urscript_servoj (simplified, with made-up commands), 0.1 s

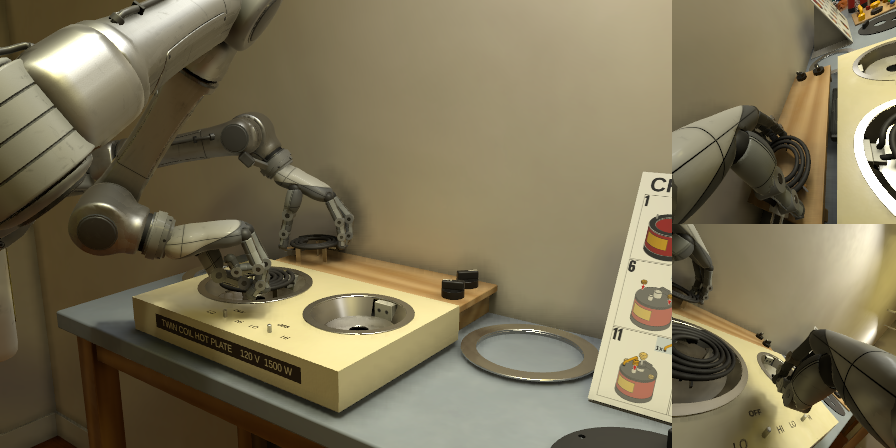R joints 120 6 -114 116 -106 104 -14, 472 -41 101, 44 -30 -85, 70 -47 53, 0, tips 19 50 127, 25 55 135, 5 37 124, -11 46 61. L joints 61 46 -50 94 76 -61 7, 728 126 87, -5 -9 -99, -67 74 -3, 95, tips 9 7 134, 26 -102 136, 6 -105 135, -11 -103 131. Torso joints 636. Base. Camera -81 -773 412, 67 70 -23, 72 -70 -2
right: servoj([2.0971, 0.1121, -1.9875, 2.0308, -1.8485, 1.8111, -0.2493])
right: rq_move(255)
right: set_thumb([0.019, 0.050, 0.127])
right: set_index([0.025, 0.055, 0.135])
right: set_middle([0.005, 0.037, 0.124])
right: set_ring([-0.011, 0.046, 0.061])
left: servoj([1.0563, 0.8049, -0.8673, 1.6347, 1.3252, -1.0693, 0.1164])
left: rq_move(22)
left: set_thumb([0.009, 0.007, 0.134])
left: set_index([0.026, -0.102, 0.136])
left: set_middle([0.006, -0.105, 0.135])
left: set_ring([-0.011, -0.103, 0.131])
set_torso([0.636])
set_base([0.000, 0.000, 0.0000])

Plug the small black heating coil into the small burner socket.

right: servoj([2.0974, 0.1121, -1.9871, 2.0318, -1.8480, 1.8117, -0.2482])
right: set_thumb([0.019, 0.049, 0.126])
right: set_index([0.024, 0.048, 0.133])
right: set_middle([0.005, 0.047, 0.131])
right: set_ring([-0.011, 0.047, 0.059])
left: servoj([1.0696, 0.8116, -0.8592, 1.6434, 1.3353, -1.0827, 0.1250])
left: rq_move(60)
left: set_thumb([0.009, -0.030, 0.136])
left: set_index([0.024, -0.082, 0.136])
left: set_middle([0.006, -0.091, 0.135])
left: set_ring([-0.011, -0.097, 0.131])
set_base([0.000, 0.000, 0.0002])
